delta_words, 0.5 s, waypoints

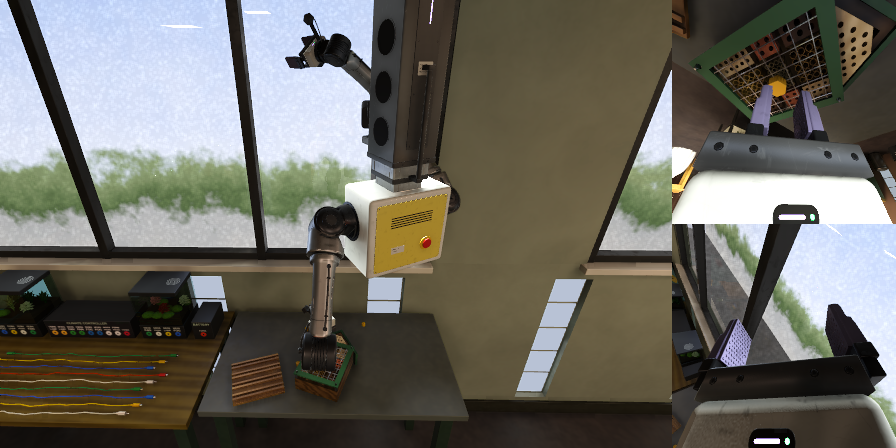R -130 -22 1303, -78 1 62, 50 -59 63, 94. L -58 1015 1000, 0 100 1, 83 0 55, 29. Base. Camera 1189, 0 44 90, 100 0 0

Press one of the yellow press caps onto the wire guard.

R right 0 L left 55 down 49 away 143 cw 30 close 1 B500500500
